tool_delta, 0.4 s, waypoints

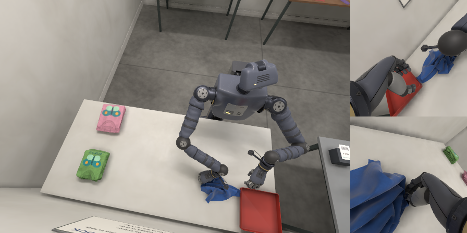R 224 1284 70, 2 100 1, -94 2 -34, 0, tips 16 44 122, 21 57 125, 4 55 124, -12 53 122, -27 55 109. L 463 1076 66, -4 100 -7, 48 9 87, 41, tips 14 -19 124, 21 -75 125, 4 -75 125, -13 -75 121, -27 -78 110. Base. Camera 1298, 0 91 42, 100 -1 0

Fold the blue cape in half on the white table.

R496504488498500496500t501507498i500493498m500499500r500500500l499499500 L500500500500500500499t500500500i500500500r500499500l500500500 B500500500
